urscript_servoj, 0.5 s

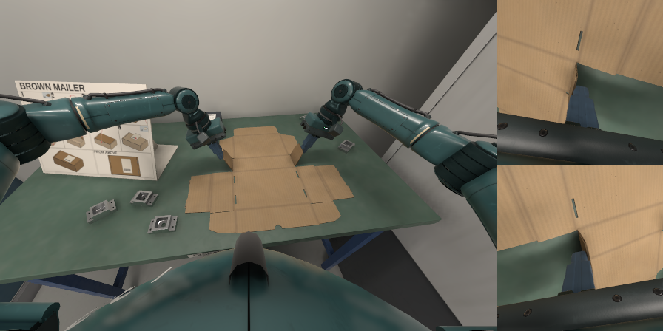R joints 76 37 -71 69 95 -87 23, 566 -196 65, -4 36 -93, -11 93 36, 0. L joints 92 33 -99 84 104 -66 54, 535 97 63, 4 -34 -94, -11 93 -34, 0. Torso joints 337. Base. Head 0 46. Camera 110 0 447, 70 0 -72, 0 -100 0
servoj([1.3224, 0.6414, -1.2348, 1.1988, 1.6539, -1.5192, 0.4057]) # right
rq_move(255) # right
servoj([1.6067, 0.5792, -1.7321, 1.4582, 1.8226, -1.1452, 0.9344]) # left
rq_move(255) # left
set_torso([0.337])
set_base([0.000, 0.000, 0.0000])
set_head([0.0010, 0.7981])

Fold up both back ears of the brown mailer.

servoj([1.3286, 0.5811, -1.2748, 1.2429, 1.6572, -1.4676, 0.5076]) # right
servoj([1.5826, 0.4877, -1.7216, 1.4053, 1.8083, -1.1201, 0.9739]) # left
rq_move(254) # left
set_torso([0.336])
set_base([0.000, 0.000, -0.0001])
